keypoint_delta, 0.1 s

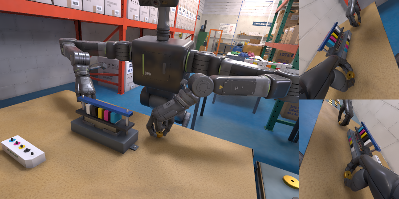R -238 338 676, -2 100 -3, 50 -2 -87, 19, tips 13 29 124, 24 63 125, 6 64 124, -10 43 56, -22 42 51. L 67 338 519, -1 100 0, 99 1 10, 19, tips 16 -30 124, 23 -64 125, 5 -64 125, -11 -43 56, -22 -42 51. Base. Camera 1161, 3 38 93, 100 -9 0

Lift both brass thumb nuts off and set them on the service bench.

R500507500507500488493500513t502516495i498492497m500492497r500500500l501499501 L500507500485500499515500502t500485496i499507498m500507498r500500500l500500500 B500500500
